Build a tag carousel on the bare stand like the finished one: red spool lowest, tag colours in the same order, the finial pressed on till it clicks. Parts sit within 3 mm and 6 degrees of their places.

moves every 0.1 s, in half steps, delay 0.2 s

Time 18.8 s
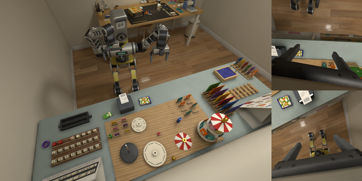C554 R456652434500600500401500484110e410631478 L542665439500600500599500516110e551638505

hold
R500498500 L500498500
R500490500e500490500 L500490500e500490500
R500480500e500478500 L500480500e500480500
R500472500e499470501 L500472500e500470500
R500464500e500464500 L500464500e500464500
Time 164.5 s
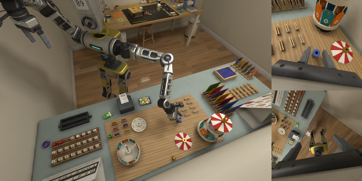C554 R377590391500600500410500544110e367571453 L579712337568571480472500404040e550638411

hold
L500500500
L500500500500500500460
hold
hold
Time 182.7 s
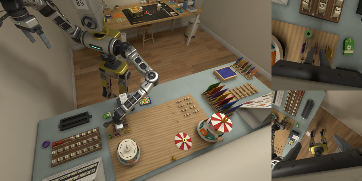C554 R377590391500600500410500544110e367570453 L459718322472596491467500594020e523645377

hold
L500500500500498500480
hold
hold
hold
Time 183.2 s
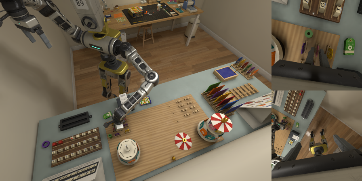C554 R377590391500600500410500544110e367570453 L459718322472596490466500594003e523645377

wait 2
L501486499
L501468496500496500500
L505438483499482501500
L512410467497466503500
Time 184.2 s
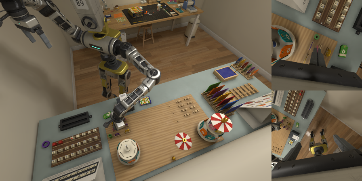C554 R377590391500600500410500544110e367570453 L462699316473595483446500584001e525640378

L531428425494446503500e473470482
L538462409496446501500e460480475
L537494410496452501500e456494474
L532518427496460501500
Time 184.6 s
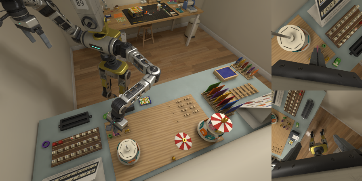C554 R377590391500600500410500544110e367570453 L468678302480593470417500555001e522633376

L519526457494474500500
L508524483
L501514496499498499500
hold
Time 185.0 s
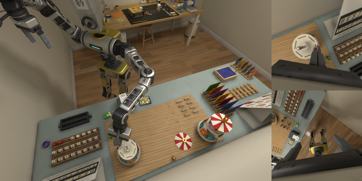C554 R377590391500600500410500544110e367570453 L474679287489592463404500528001e515633371

hold
hold
L504502501
L507504501
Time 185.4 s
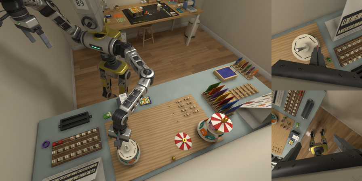C554 R377590391500600500410500544110e367570453 L474681287490592462404500527001e514634371

L504506501
L501508501
L499508501
hold
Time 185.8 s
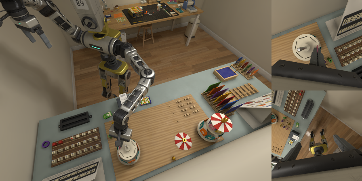C554 R377590391500600500410500544110e367570453 L475681287490592462404500528001e515634371

L497502500
L496502501501498501500
L499502504
L503502506504500499500
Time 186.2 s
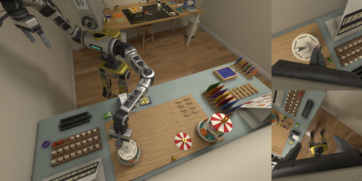C554 R377590391500600500410500544110e367570453 L475682287490592462404500527001e515634371

L501504501513500496500
L499504496518500496500
L499506496
L499508499504500499500
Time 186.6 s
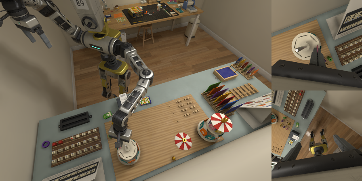C554 R377590391500600500410500544110e367570453 L475683287492595470404500527001e510634369

hold
hold
L500500500
hold
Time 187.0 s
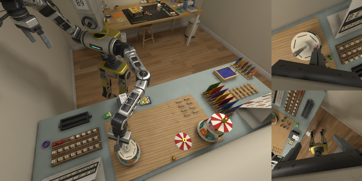C554 R378590391500600500410500544110e367570453 L475684287492596472404500527001e509634368

hold
L501504499
L500508497500502500500
L499508501500510500500
L502502507500520500500
L506500511500532500500
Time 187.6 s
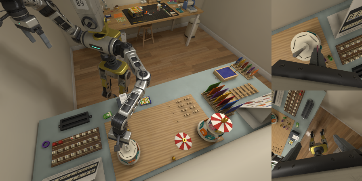C554 R377590391500600500410500544110e367570453 L475685287492596472404500529001e509635368

L507500513500544500500
L512500517500556500500
L514500520500564500500
L519500518501568501500
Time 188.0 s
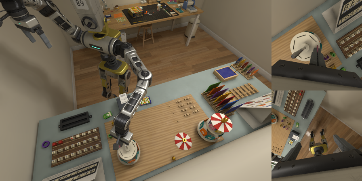C554 R377590391500600500410500544110e367570453 L476685289484596475416500554001e512636370

L519500515501568501500
L517500511500562500500
L514500508500550500500
L511500505500538500500
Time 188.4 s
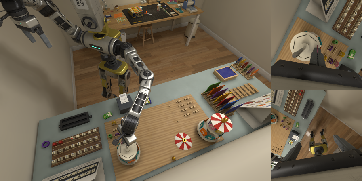C554 R377590391500600500410500544110e367570453 L480685293474596486452499588001e513637370

L510500504500528500500
hold
L501500499500504500500
L500500500
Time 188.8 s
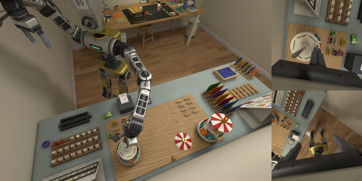C554 R377590391500600500410500544110e367570453 L482685294471595494477499597001e510637369

hold
hold
L500502500500500500519
hold
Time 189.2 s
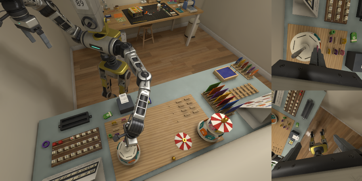C554 R377590391500600500410500544110e367570453 L482685294471595494477500597001e510637369

hold
hold
L500498500
L500488500
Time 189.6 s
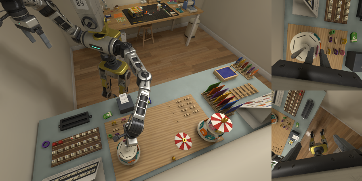C554 R377590391500600500410500544110e367570453 L482685294471595494477500597020e510637369

L503474500
L507454504499498501500
L513440510
L526458528499496504500
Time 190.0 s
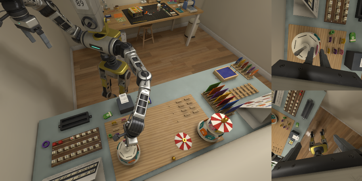C554 R377590391500600500410500544110e367570453 L483680294470595493477500597020e511634369

L529490545499494507500
L516534552499494507500
L494572552499494507500
L479594550500494508500
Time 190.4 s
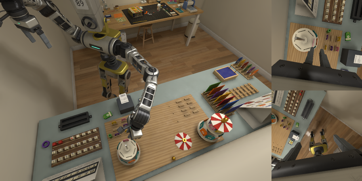C554 R377590391500600500410500544110e367570453 L488675301468594491473501596020e520634374

L477602547500494508500
L477602544497494509500
L478596543497494509500e523510522
L482574533
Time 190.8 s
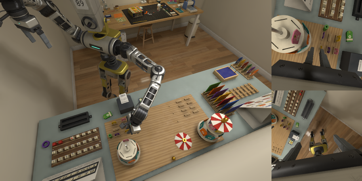C554 R377590391500600500410500544110e367570453 L483696312463592488469500595020e532640383

L489546520499498504500
L496524510
hold
hold
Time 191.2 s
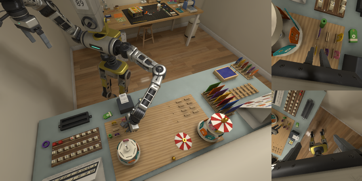C554 R377590391500600500410500544110e367570453 L480710318460590486466500594020e535642387

hold
L500506500
L499516499
L500526497
L500532497500500497500
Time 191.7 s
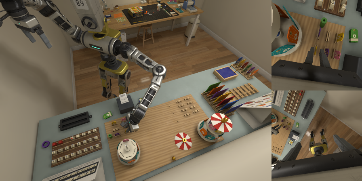C554 R377590391500600500410500544110e367570453 L480712318460590486467500594020e535642387

L501526499
L500516500500500500500
hold
hold
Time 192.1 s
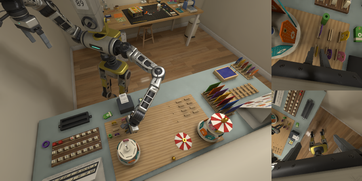C554 R377590391500600500410500544110e367570453 L480717318461591486467500594020e534644386

hold
L500500500500500500480
hold
hold
hold
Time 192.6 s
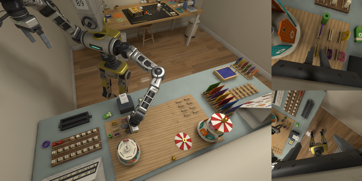C554 R377590391500600500410500544110e367570453 L480718318460591486467500594018e534644386

hold
hold
L500488500
L499470499500496500500
L491438494499484501500
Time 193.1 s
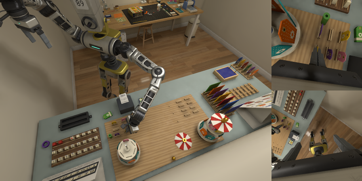C554 R377590391500600500410500544110e367570453 L480717318460591486467500594001e534644386

L483410489497474503500
L477392486499464504500
L473384485499458504500
L469384481497456503500
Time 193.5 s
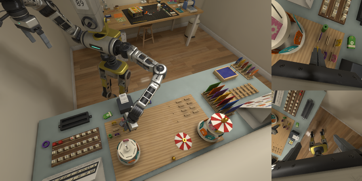C554 R377590391500600500410500544110e367570453 L478702316462590479453500588001e536641388

L466396472497454503500
L456428454497454503500
L454462433497454503500e446488447
L483486414496456504500e446490453
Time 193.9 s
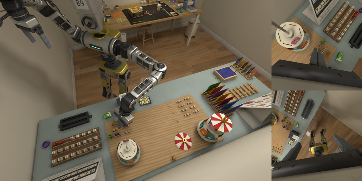C554 R378590391500600500410500544110e367570453 L469677309470588464424501565001e532637384

L520498408494456503500e456496465
L541514420496460501500e470504476
L542524440496466501500e480506486
L529526467496480501500
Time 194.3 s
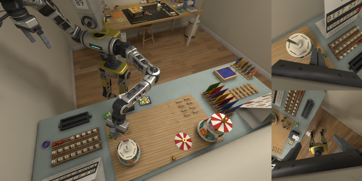C554 R377590391500600500410500544110e367570454 L470676291482587454407500537001e522636375

L511520489497492500500
L504512499
hold
hold
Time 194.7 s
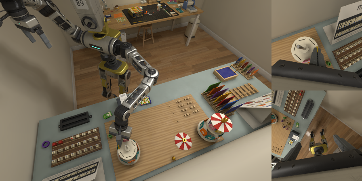C554 R377590391500600500410500544110e367570453 L474680287486586451404500528001e521637374

hold
L503506500
L503510500
L503508500
L503502500
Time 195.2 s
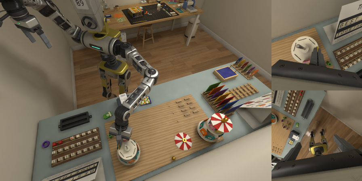C554 R377590391500600500410500544110e367570453 L474681287486586450404500528001e521637375

L503500500
L503500500
L503502503503500500500
L501504504507500498500
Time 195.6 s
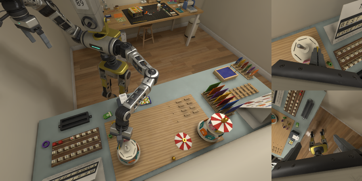C554 R377590391500600500410500544110e367570453 L475682287486586450404500528001e521637375

L499506501513500496500
L497506497517500494500
L497508497
L499510499504500499500
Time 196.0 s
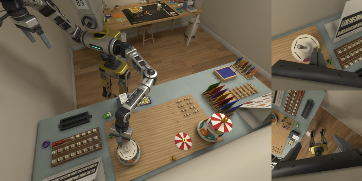C554 R378590391500600500410500544110e367570453 L475682287488589456404500528001e519637374

hold
hold
L499510499
hold
hold
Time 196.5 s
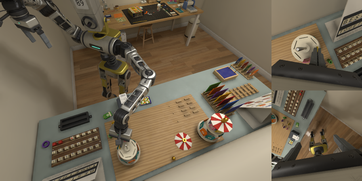C554 R377590391500600500410500544110e367570453 L475682287489590459404501528001e516637372

L500508500499500501500
L499502501497500503500
L499496501492502503500
L497488500489502503500
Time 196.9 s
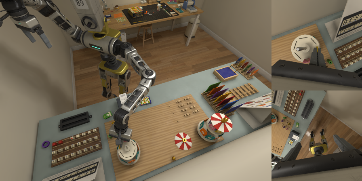C554 R377590391500600500410500544110e367570453 L475682286488590458404500527001e517637372

L497484500490500504500
L499488501493500504500
L500496500496500501500
hold
